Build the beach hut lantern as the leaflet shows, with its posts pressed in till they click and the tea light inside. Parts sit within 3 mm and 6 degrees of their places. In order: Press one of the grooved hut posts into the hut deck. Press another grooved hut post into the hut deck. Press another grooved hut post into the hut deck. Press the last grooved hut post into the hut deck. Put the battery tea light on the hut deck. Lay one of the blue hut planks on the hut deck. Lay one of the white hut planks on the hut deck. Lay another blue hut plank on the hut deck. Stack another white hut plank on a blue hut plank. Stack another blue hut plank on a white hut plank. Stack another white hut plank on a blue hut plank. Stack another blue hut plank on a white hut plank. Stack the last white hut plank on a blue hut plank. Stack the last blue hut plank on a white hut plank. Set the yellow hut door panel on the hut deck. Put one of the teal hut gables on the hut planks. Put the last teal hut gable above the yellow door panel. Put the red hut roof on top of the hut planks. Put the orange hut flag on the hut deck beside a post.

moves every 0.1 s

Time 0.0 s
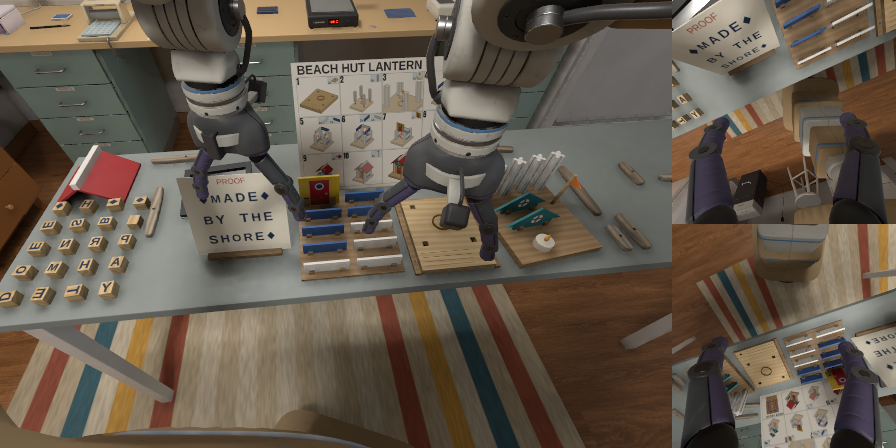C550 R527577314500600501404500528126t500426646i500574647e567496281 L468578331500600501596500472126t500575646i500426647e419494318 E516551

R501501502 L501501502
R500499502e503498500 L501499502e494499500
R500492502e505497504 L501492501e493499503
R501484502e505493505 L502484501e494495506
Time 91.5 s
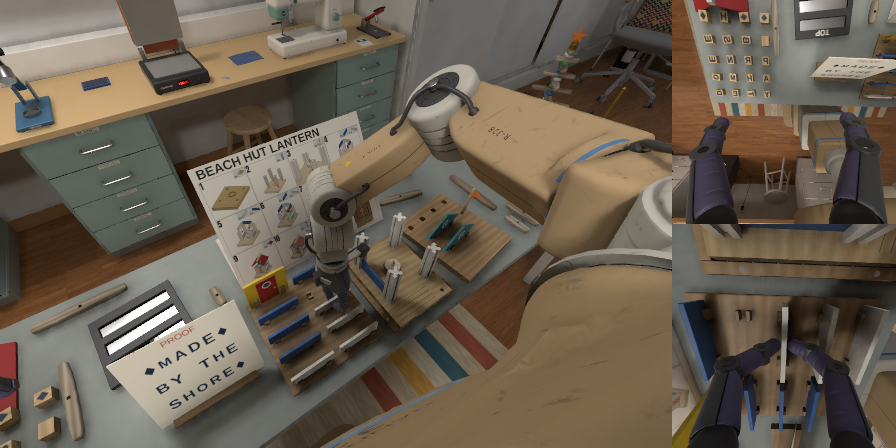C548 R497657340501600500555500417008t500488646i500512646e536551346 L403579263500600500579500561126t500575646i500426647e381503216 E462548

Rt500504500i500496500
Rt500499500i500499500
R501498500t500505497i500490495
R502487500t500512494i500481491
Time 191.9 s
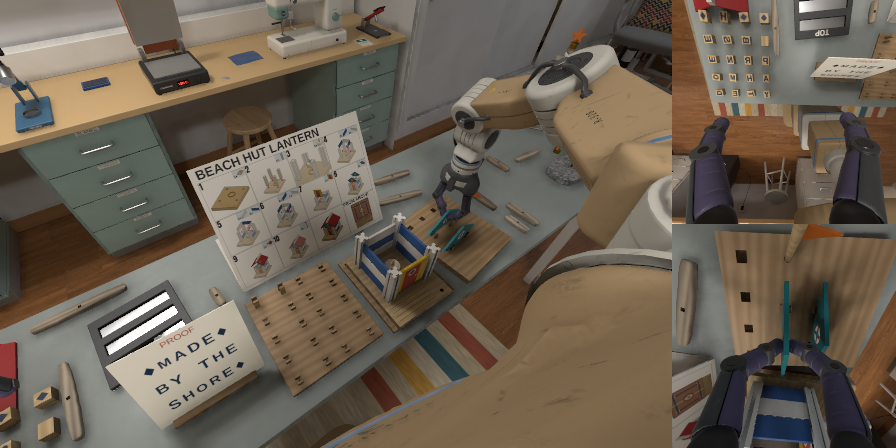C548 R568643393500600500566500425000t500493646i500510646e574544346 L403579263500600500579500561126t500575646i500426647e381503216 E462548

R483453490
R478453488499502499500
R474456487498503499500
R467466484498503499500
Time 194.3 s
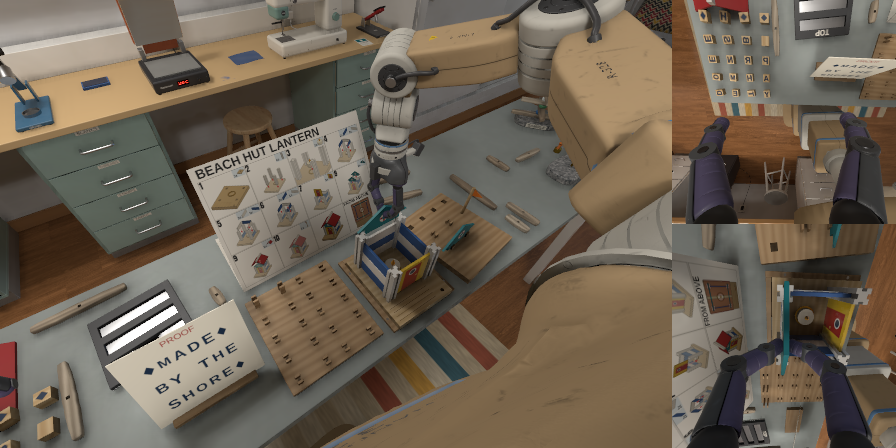C548 R524621374503600496555495417000t500493646i500510646e562530349 L403579263500600500579500561126t500575646i500426647e381503216 E462548

R501504499
R501504499
R500505498
R500505498
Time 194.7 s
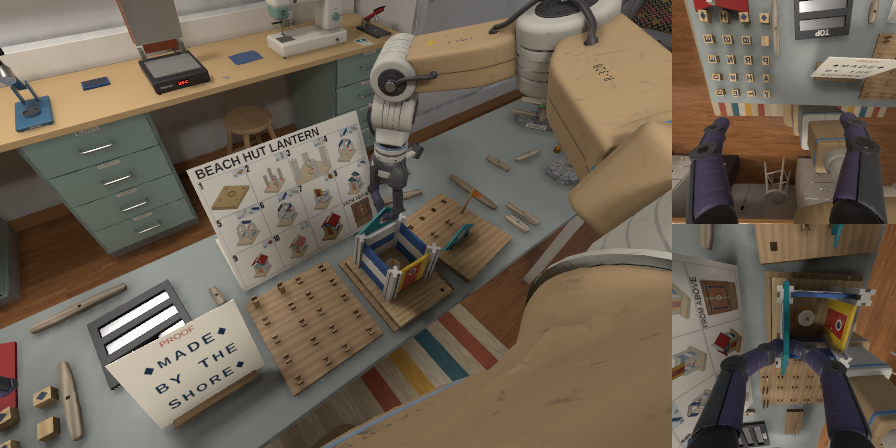C548 R524623374503600496555495417000t500493646i500510646e562531349 L403579263500600500579500561126t500575646i500426647e381503216 E462548

R500504499
hold
hold
hold
R501503499
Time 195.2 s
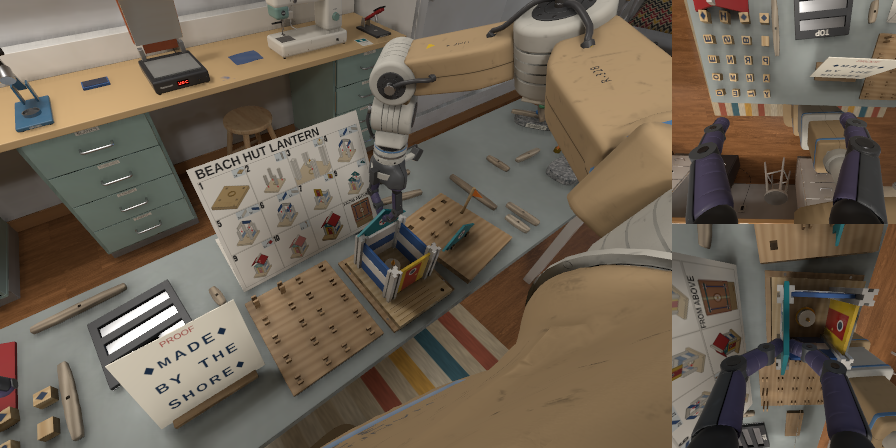C548 R524624374503600496555495417000t500493646i500510646e562531349 L403579263500600500579500561126t500575646i500426647e381503216 E462548

R501505499
R500505499
R500504499t500512494i500481490
R501503498t500504498i500493497
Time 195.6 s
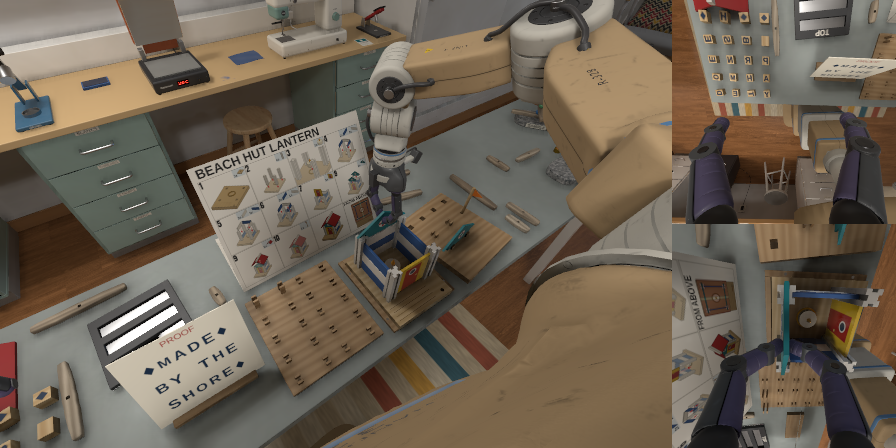C548 R524626374503600496555495417000t500493646i500510646e561532349 L403579263500600500579500561126t500575646i500426647e381503216 E462548

Rt500499500i500501500
Rt500497500i500503500
Rt500495500i500505500
Rt500492500i500506500
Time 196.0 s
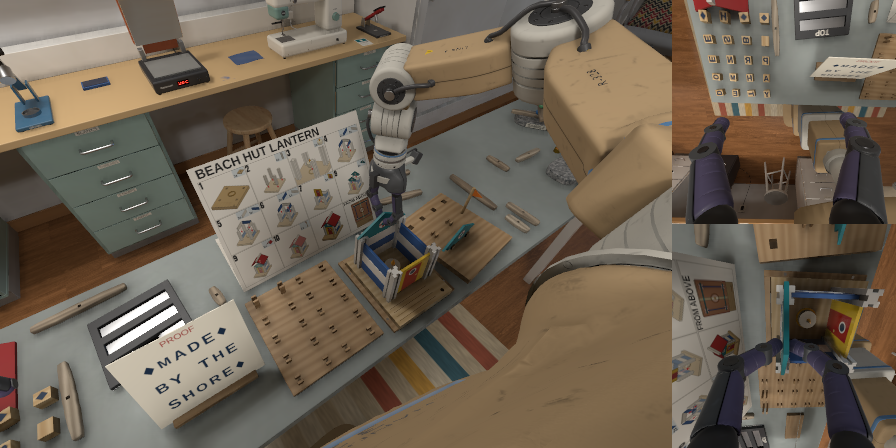C548 R524626374503600496555495417005t500490646i500512646e561532349 L403579263500600500579500561126t500575646i500426647e381503216 E462548

Rt500494500i500503500
Rt500497500
hold
hold
R500486499
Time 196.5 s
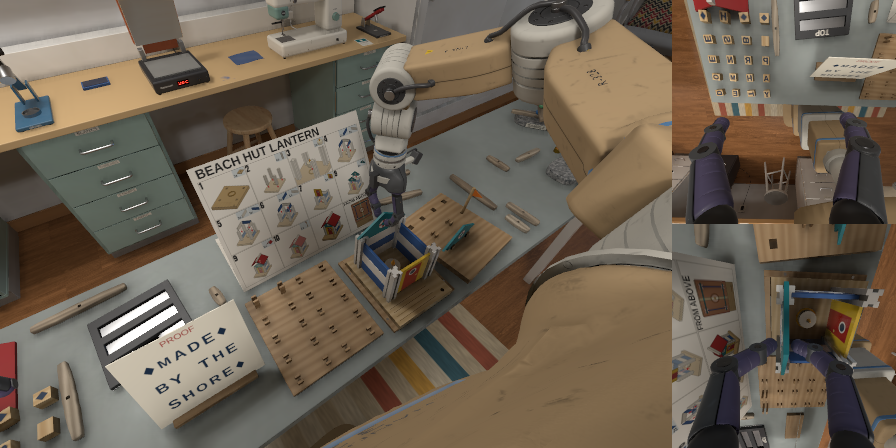C548 R524626374503600496555495417016t500484646i500516647e561532349 L403579263500600500579500561126t500575646i500426647e381503216 E462548

R501472500
R507467504
R516471510e506479497
R527489516500498500500e509487497
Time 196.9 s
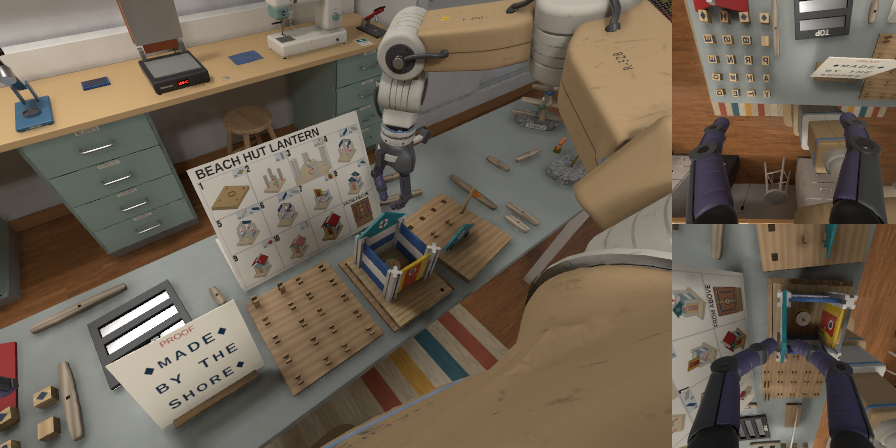C548 R528614377502600496555496417016t500484646i500516646e565526348 L403579263500600500579500561126t500575646i500426647e381503216 E462548

R535507520500497501500
R541518520501497501500
R543520516502497500500
R543520511502496500500
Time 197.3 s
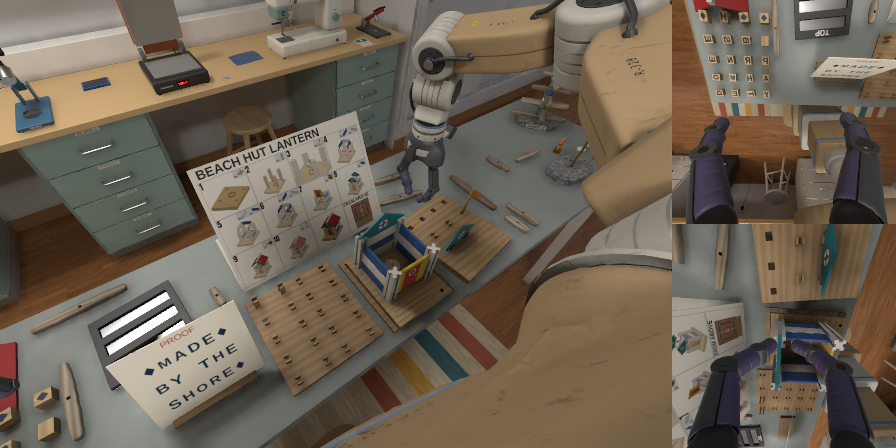C548 R542619384501600497559497419016t500484646i500516646e572528346 L403580263500600500579500561126t500575646i500426647e381503216 E462548

R545520507502496501500
R545520502501497501500e522515493
R545520498501497500500e523516492
R543521494502497500500
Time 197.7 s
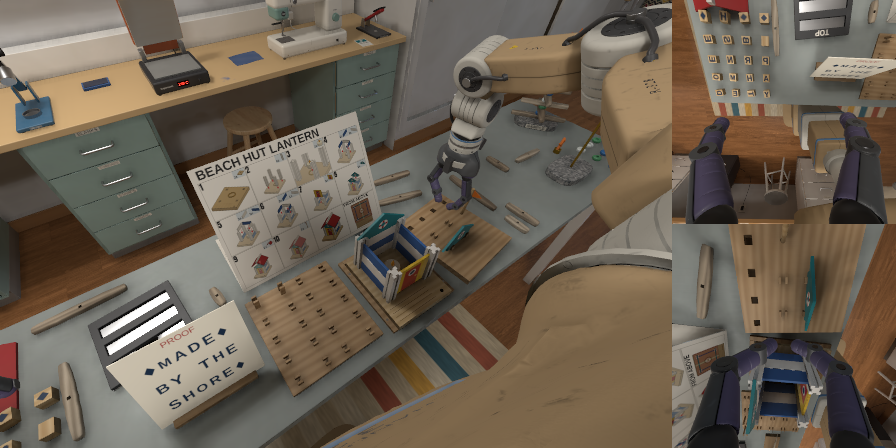C548 R564628387500600498564498423016t500484646i500516646e582534343 L403579263500600500579500561126t500575646i500426647e381503216 E462548

R539522492502497500500
R529523492
R518523494
R508514497
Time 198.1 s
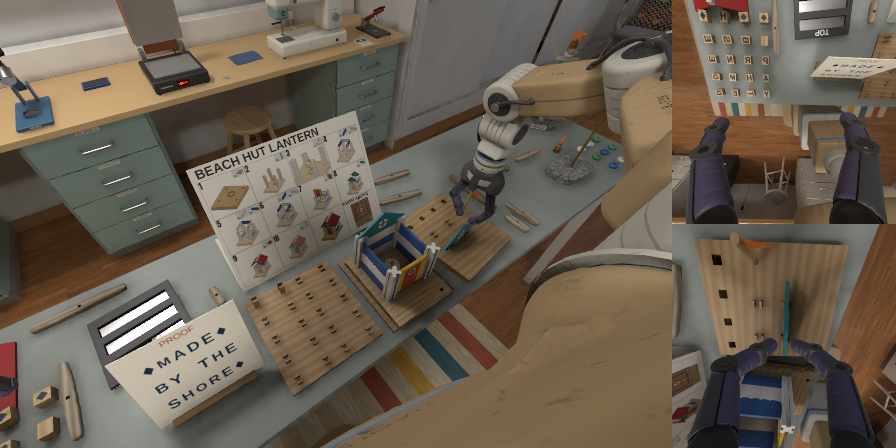C548 R576637385500600499566499425016t500484646i500516646e588539340 L403579264500600500579500561126t500575646i500426647e381503216 E462548

hold
hold
hold
hold
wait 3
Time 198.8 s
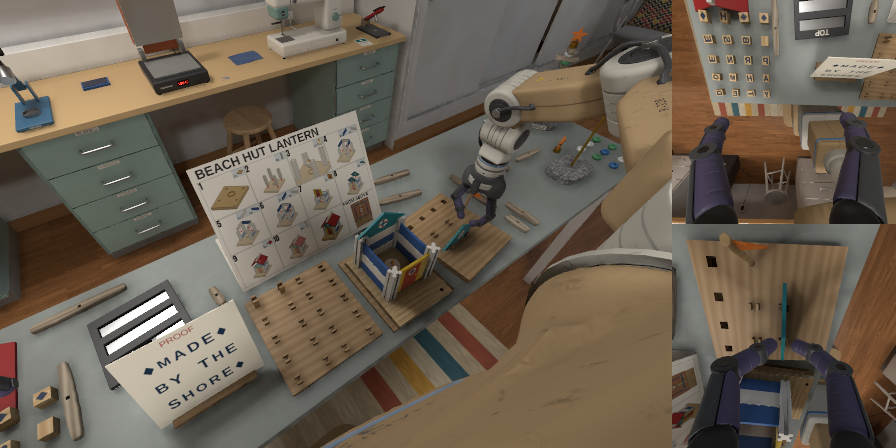C548 R577639384500600500566500425016t500484646i500516646e588539340 L403579264500600500579500561126t500575646i500426647e381503216 E462548

R499507498501499501500
R499514498
R499517498
R499516499t500505500i500495500
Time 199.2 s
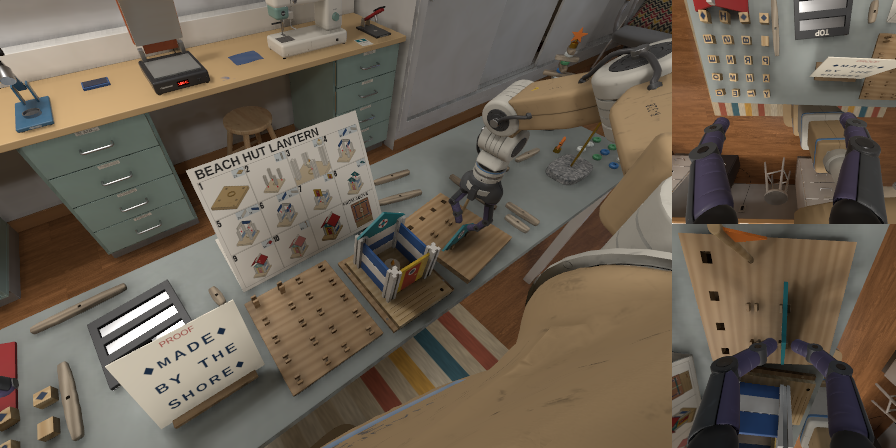C548 R577644384500600500566501425016t500484646i500516646e587541340 L403579264500600500579500561126t500575646i500426647e381503216 E462548

R500515499
R500513498t500505500i500495500
R500508498t500505500i500495500
R500503499t500505500i500495500
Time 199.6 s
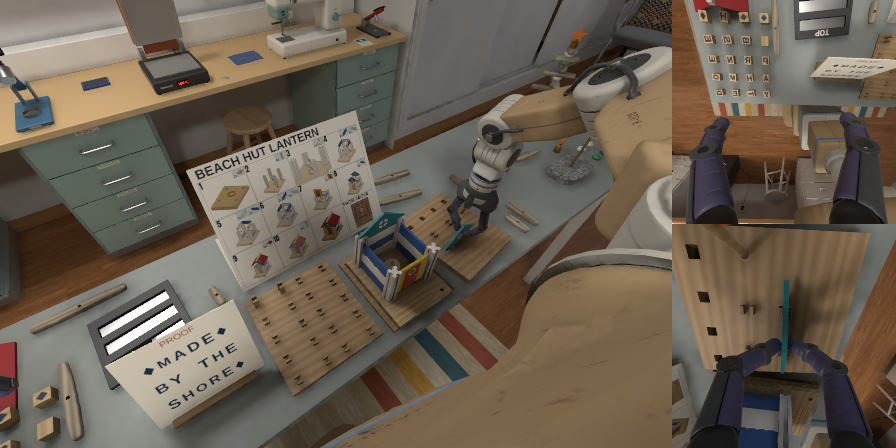C548 R577649384500600500566500425005t500490646i500511647e585544341 L403579264500600500579500561126t500575646i500426647e381503216 E462548

Rt500501500i500499500
Rt500506497i500490495
R500498499t500512494i500481490
R499484498t500516491i500475486
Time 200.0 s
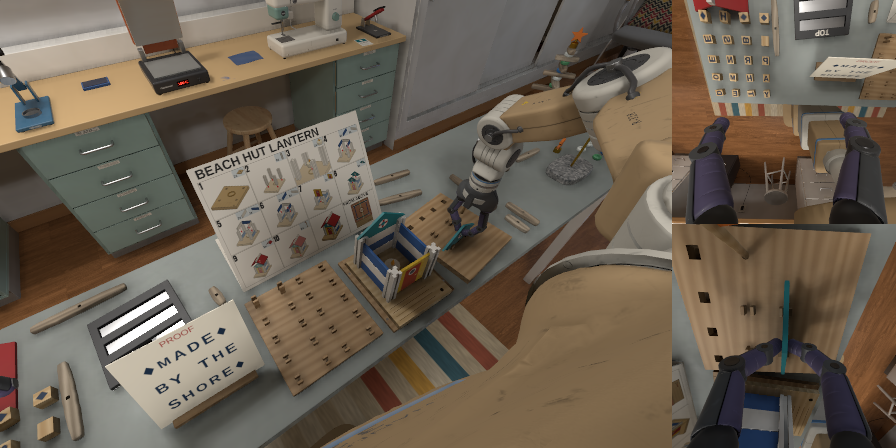C548 R577649384500600500566501425001t500491646i500509646e585544341 L403579264500600500579500561126t500575646i500426647e381503216 E462548

R496468497
R487459495500501500500t500516492
R477456493499502500500
R470456490498502499500
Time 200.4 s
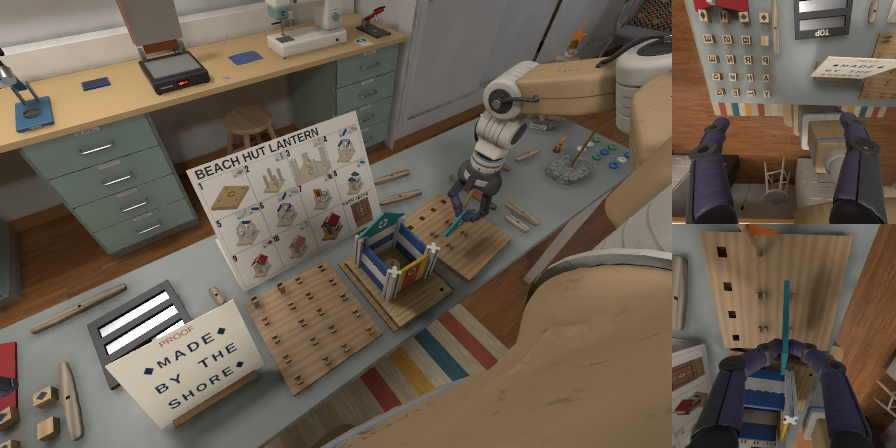C548 R573635383499600501565501424000t500492645i500509646e590537339 L403579264500600500579500561126t500575646i500426647e381503216 E462548

R466459486498503499500
R461469479499503499500
R458479473499504499500
R459488466498504499500e489491506
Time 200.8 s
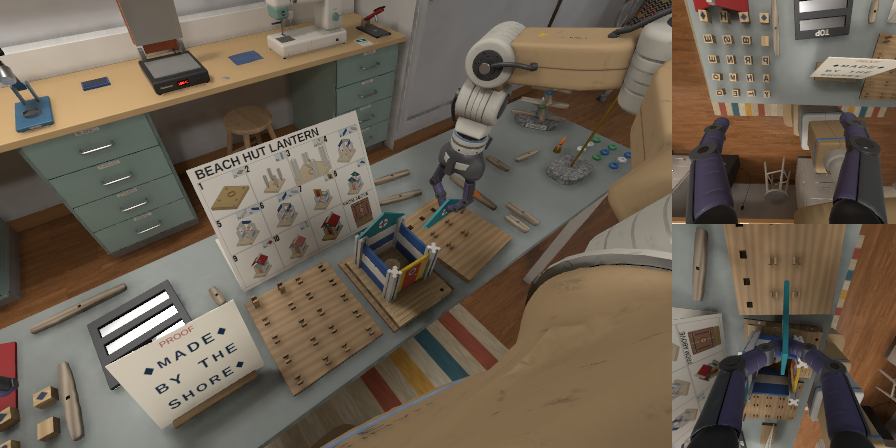C548 R556618375501600500562499421000t500492645i500509646e590532339 L403579264500600500579500561126t500575646i500426647e381503216 E462548

R462495460497504499500e487491507
R467499456497504499500e489490506
R474502455498504499500
R482509463
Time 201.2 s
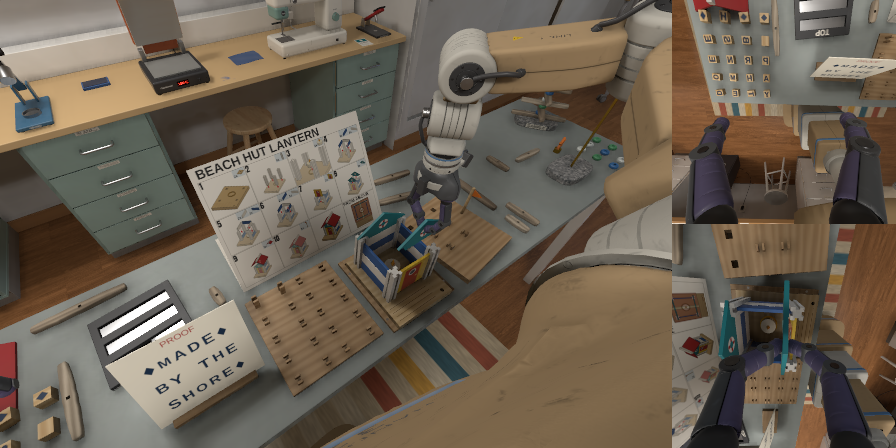C548 R541617357503600498557497418000t500492645i500509646e585529341 L403579264500600500579500561126t500575646i500426647e381503216 E462548

R490515475498502500500
R496512486
hold
R500501498
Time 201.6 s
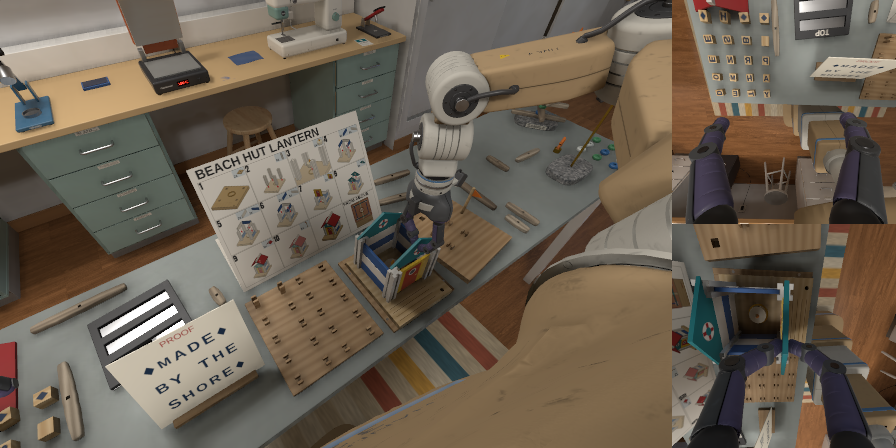C548 R539621351503600496555495417000t500492645i500509646e583530342 L403579264500600500579500561126t500575646i500426647e381503216 E462548

hold
hold
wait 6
R500501499501500501500
R501502499503499501500
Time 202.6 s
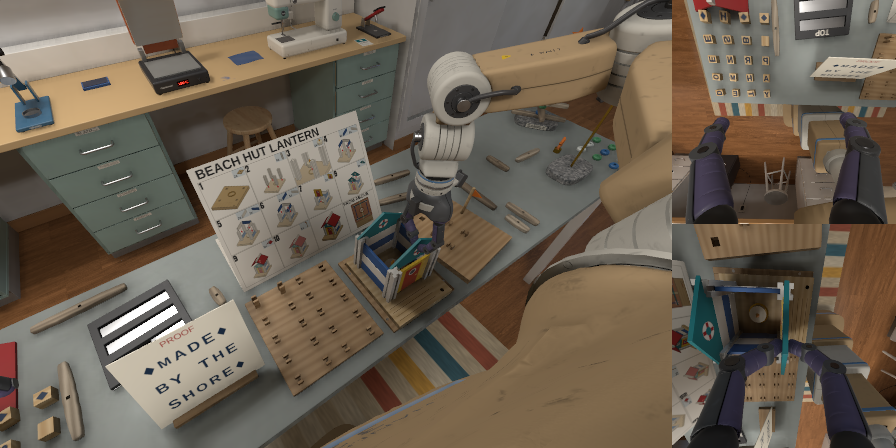C548 R539621351502600497555496417000t500492645i500509646e584531342 L403579264500600500579500561126t500575646i500426647e381503216 E462548

R502502498503499501500
R501502498
R500503499
R500503499
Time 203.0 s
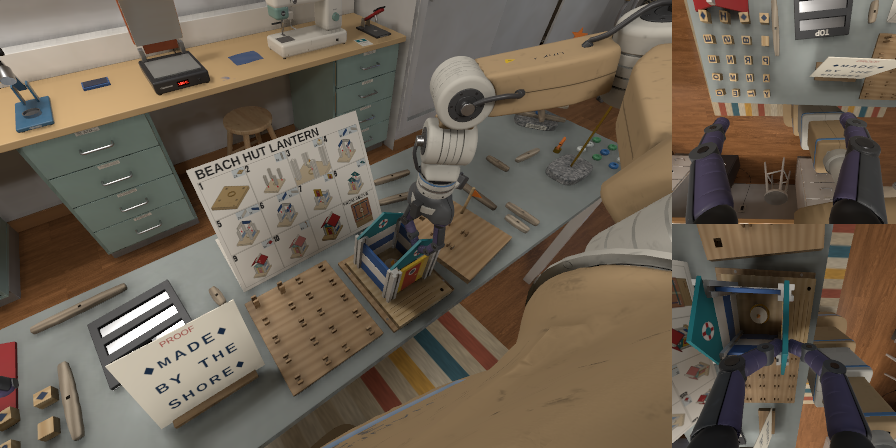C548 R539622351501600499556498417000t500492645i500509646e585531342 L403579264500600500579500561126t500575646i500426647e381503216 E462548

R500503499
R500504499
R501505499
R501505499
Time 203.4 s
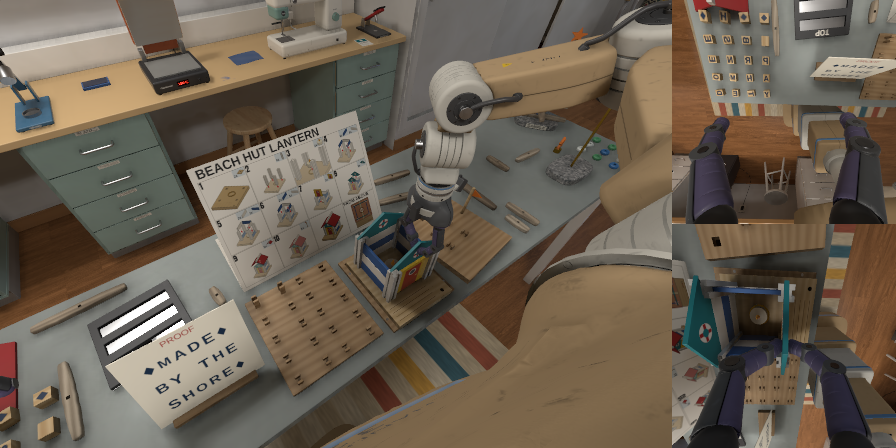C548 R539624351501600499556498417000t500492645i500509646e585532342 L403579264500600500579500561126t500575646i500426647e381503216 E462548

R500504499
hold
R500501498
hold
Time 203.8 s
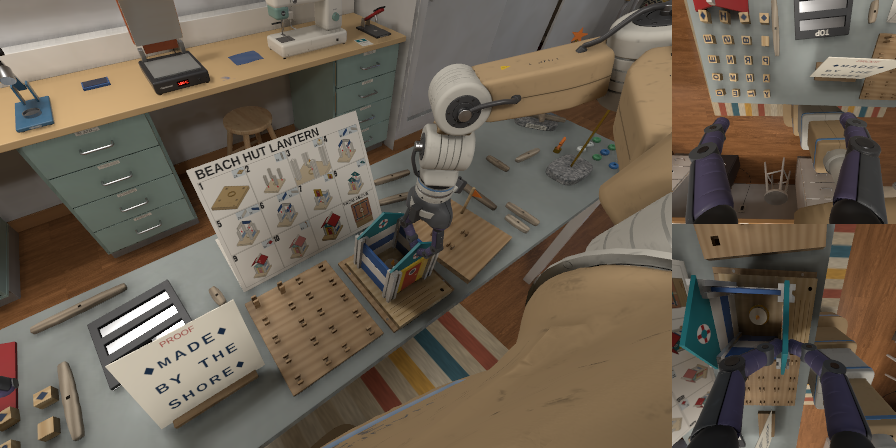C548 R539624351501600499556498417000t500492645i500509646e584532342 L403579264500600500579500561126t500575646i500426647e381503216 E462548

hold
R500503499
R500505499
R501505499
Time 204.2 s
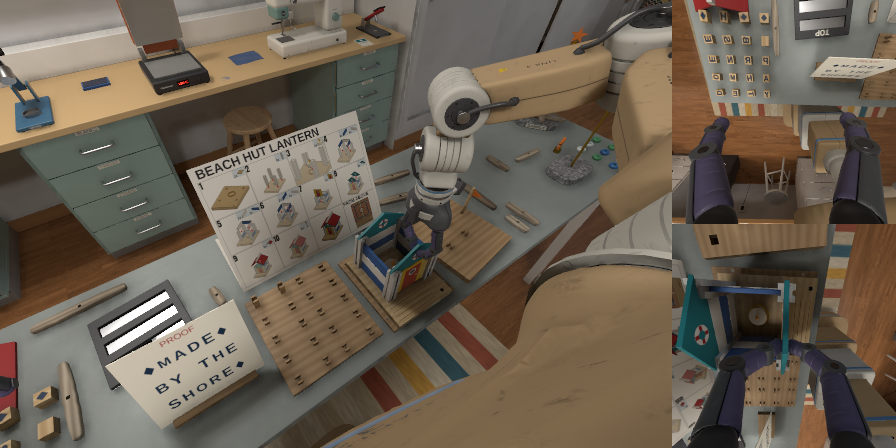C548 R539625351501600499556498417000t500492645i500509646e584532342 L403579264500600500579500561126t500575646i500426647e381503216 E462548

R501504499t500512495i500481491
R500503499t500504498i500493497
Rt500499500i500501500
Rt500497500i500503500
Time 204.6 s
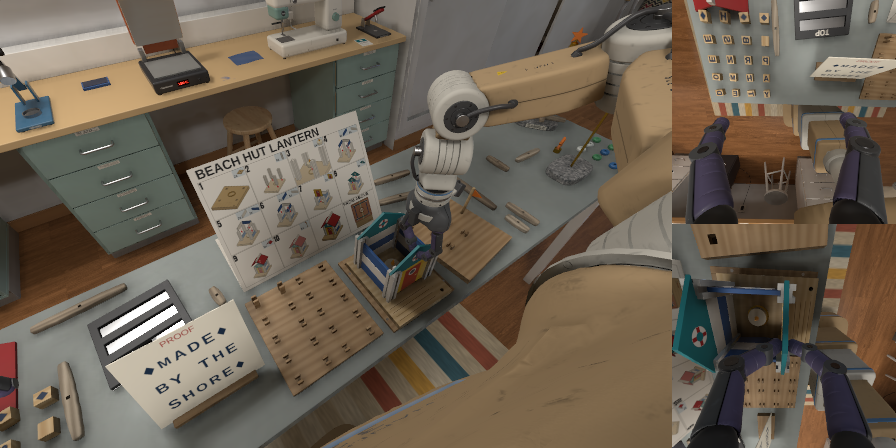C548 R539627351501600499556498417002t500491646i500510646e584533342 L403579264500600500579500561126t500575646i500426647e381503216 E462548

Rt500495500i500505500
hold
Rt500497500
Rt500498500
Rt500498500
Ri500501500
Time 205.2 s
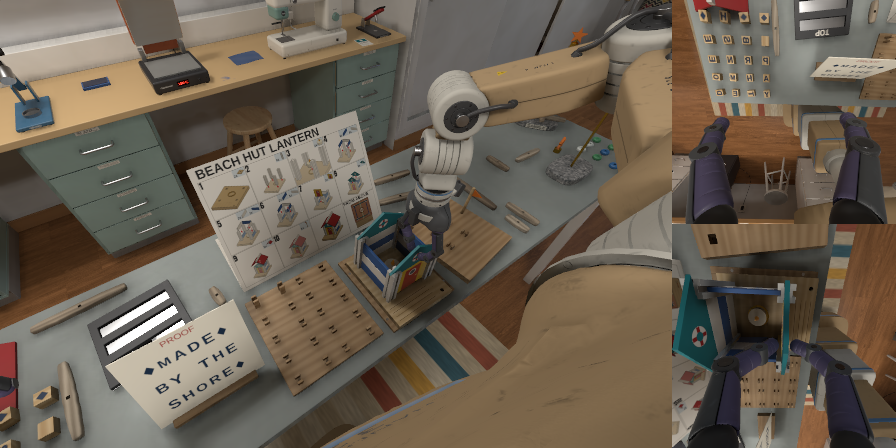C548 R539627351501600499556498417013t500485646i500515646e584533342 L403579264500600500579500561126t500575646i500426647e381503216 E462548

hold
hold
R501489499
R501477499
R500472498
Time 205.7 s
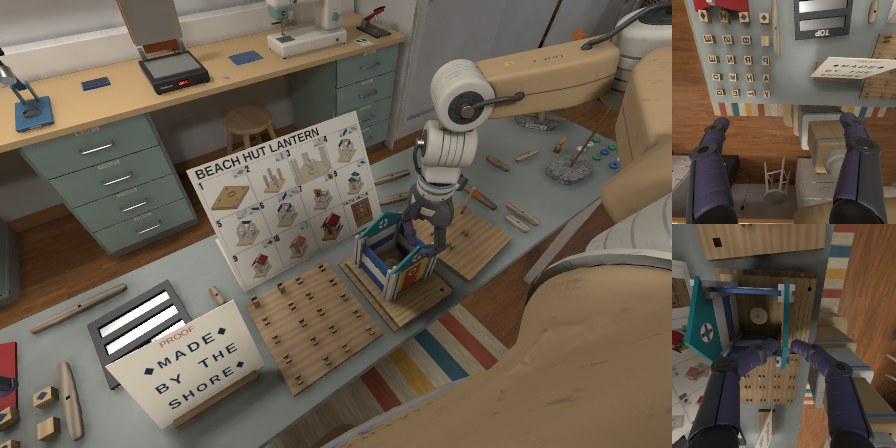C548 R539622351501600499556498417015t500484646i500515646e586531341 L403579264500600500579500561126t500575646i500426647e381503216 E462548

R500473499
R500484499
R500495498
R500500499
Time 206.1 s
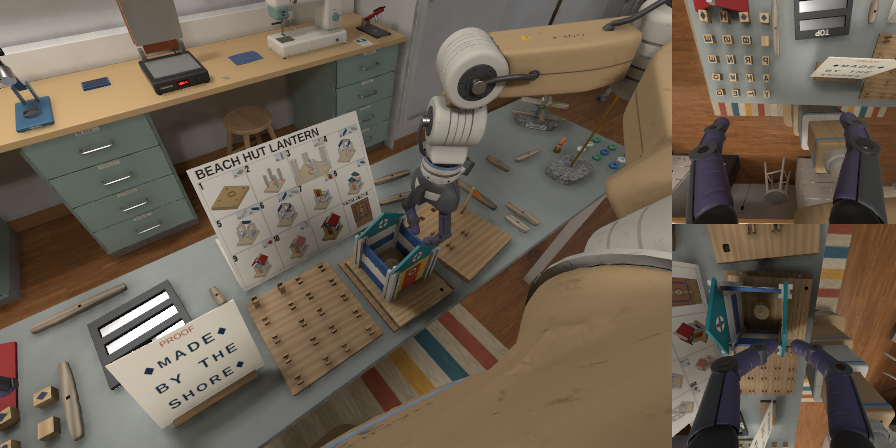C548 R539614351501600499556498417015t500484646i500515646e587529341 L403579264500600500579500561126t500575646i500426647e381503216 E462548

hold
hold
B500500504
B501501510
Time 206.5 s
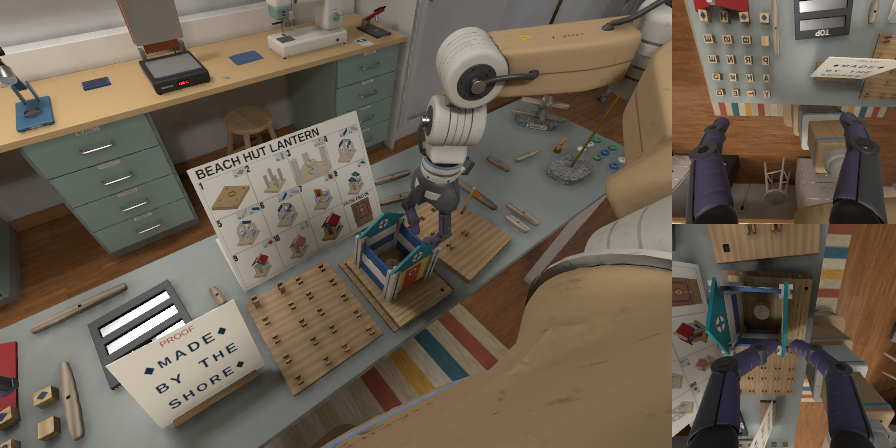C548 R539614351501600499556498417015t500484646i500515646e586529341 L403579264500600500579500561126t500575646i500426647e381503216 E462548

B501501518
B502501525
B503501532
B503502537
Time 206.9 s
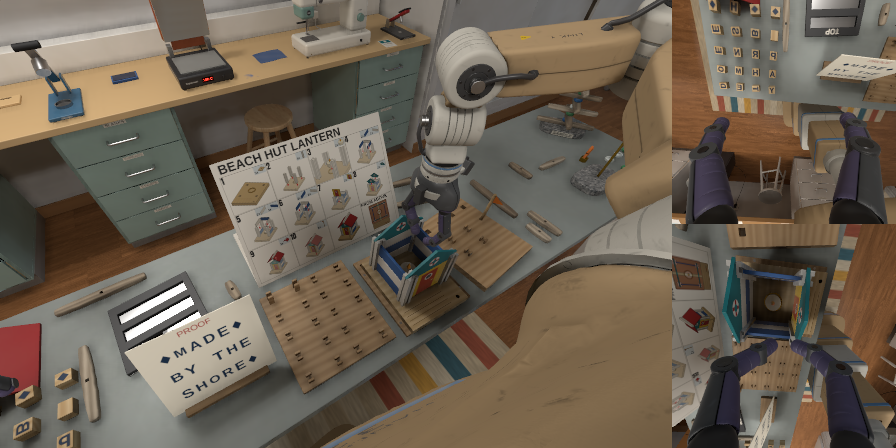C548 R539614351501600499556498417015t500484646i500515646e586529341 L403579264500600500579500561126t500575646i500426647e381503216 E462548

B503503545
B504503551
B504503557
B504503562
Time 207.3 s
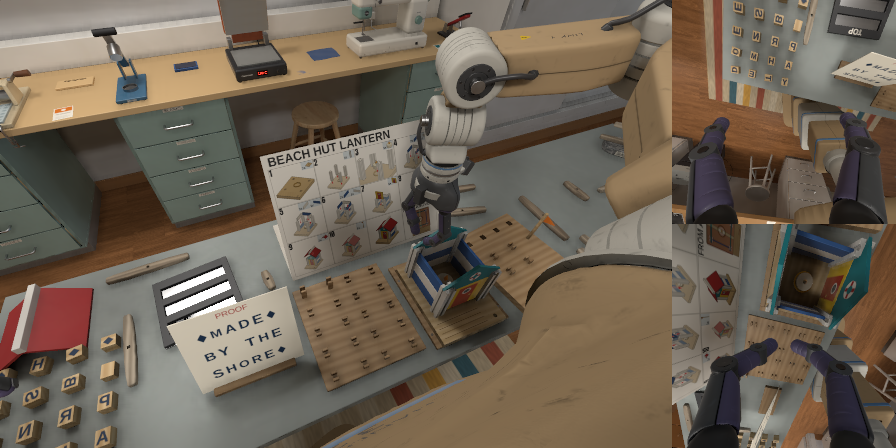C548 R539614351501600499556498417015t500484646i500515646e583529343 L403579264500600500579500561126t500575646i500426647e381503214 E462548

B505503566
B506503570
B506504576
B506504579
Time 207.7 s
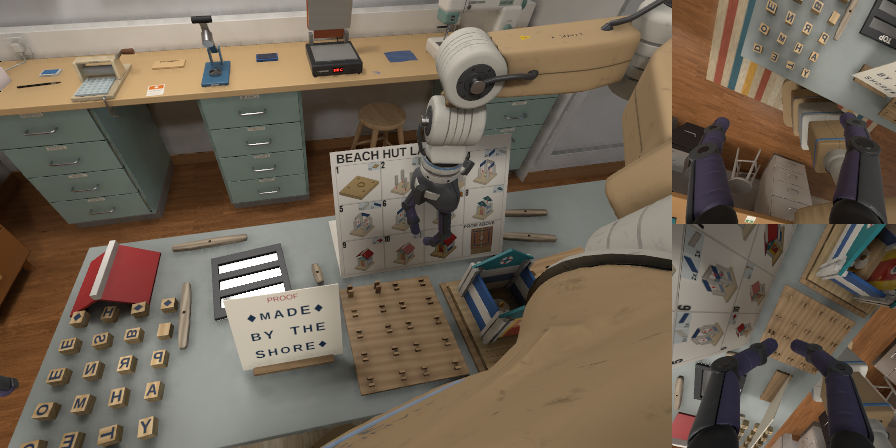C548 R539614351501600499556498417015t500484646i500515646e586529341 L403579264500600500579500561126t500575646i500426647e381503216 E462548

B506504578
B506504581
B506505582
B506505583
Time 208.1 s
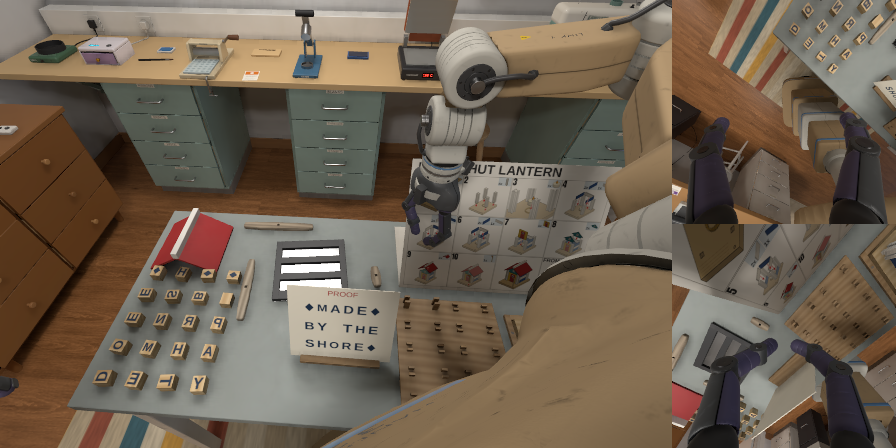C548 R539614351501600499556498417015t500484646i500515646e583529344 L403579264500600500579500561126t500575646i500426647e381503212 E462548

B506504584
B506504583
B506504580
B506504579
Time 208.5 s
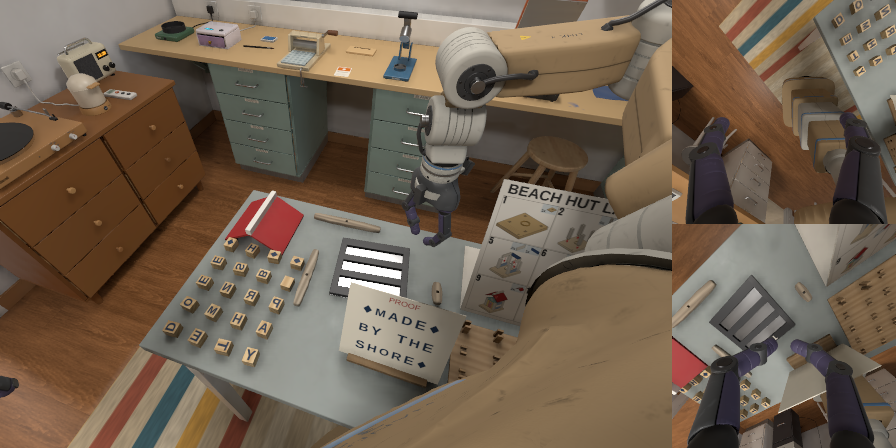C548 R539614351501600499556498417015t500484646i500515646e583529343 L403579264500600500579500561126t500575646i500426647e381503212 E462548

B506504577
B506504572
B505504568
B505503566
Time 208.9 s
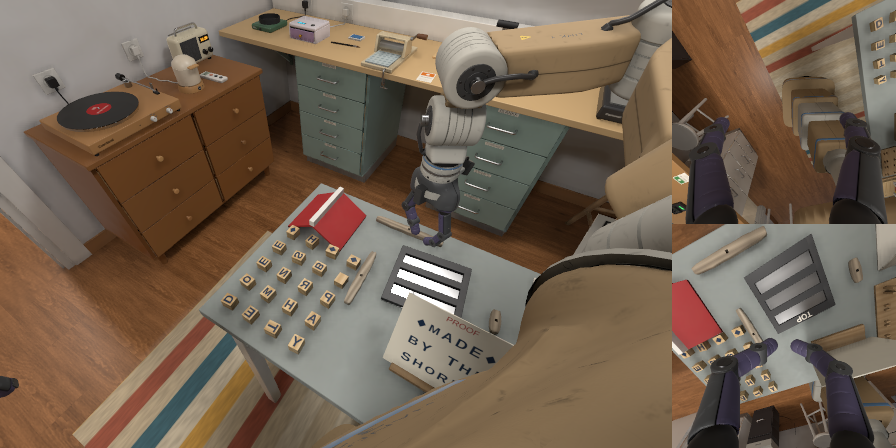C548 R539614351501600499556498417015t500484646i500515646e583529343 L403579264500600500579500561126t500575646i500426647e381503213 E462548

B504503561
B504503553
B504502549
B503502542
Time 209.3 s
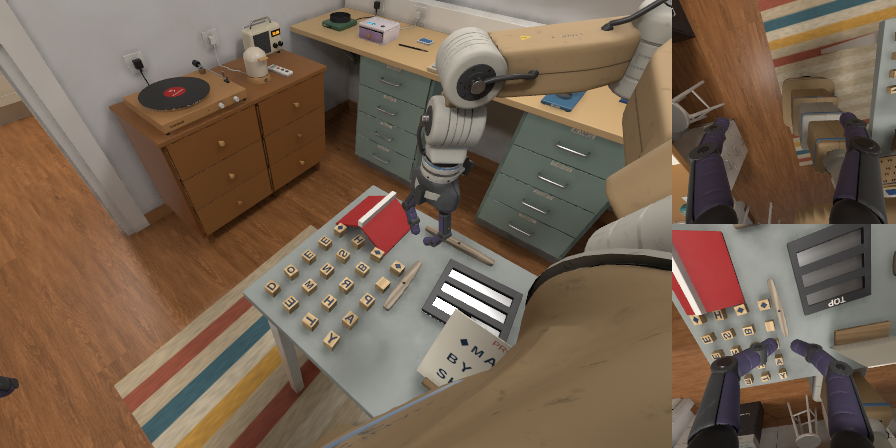C548 R539614351502600499556498417015t500484646i500515646e587529341 L403579264500600500579500561126t500575646i500426647e381503216 E462548

B503502537
B502501528
B501501522
B501501515
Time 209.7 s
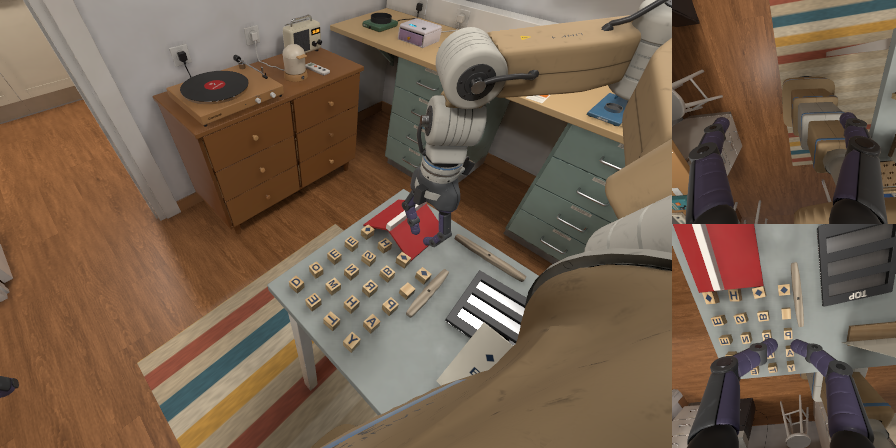C548 R539614351502600499556498417015t500484646i500515646e586529341 L403579264500600500579500561126t500575646i500426647e381503215 E462548

B501500508
hold
hold
hold
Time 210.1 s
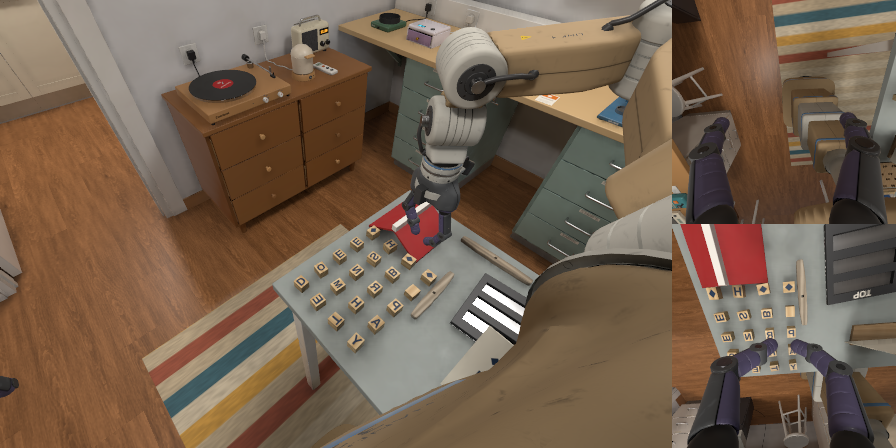C548 R539614351501600499556498417015t500484646i500515646e587529341 L403579264500600500579500561126t500575646i500426647e381503216 E462548

hold
hold
R503505511500499500500e498496501
R505510524t500493500i500506500e494497503
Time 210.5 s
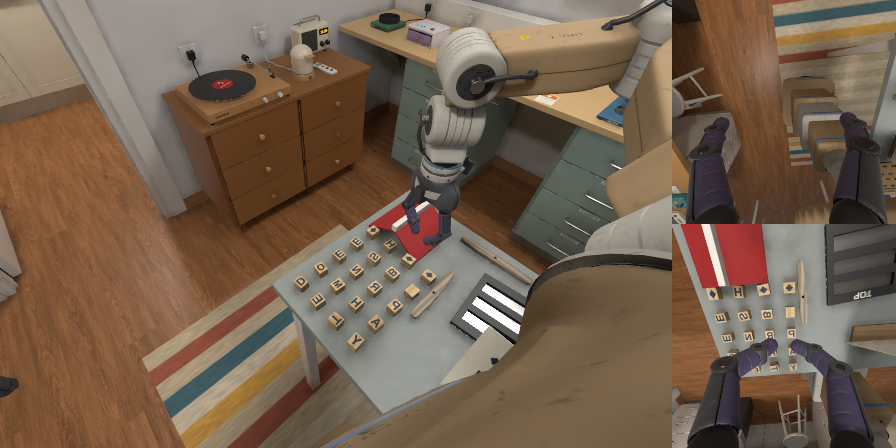C548 R539615353501600499557498418015t500484646i500515646e586528341 L403579264500600500579500561126t500575646i500426647e381503216 E462548

R507514535501498500500i500507500e493499504
R508516540501496501500t500494500
R509516542501496501500
R509517543501496501500
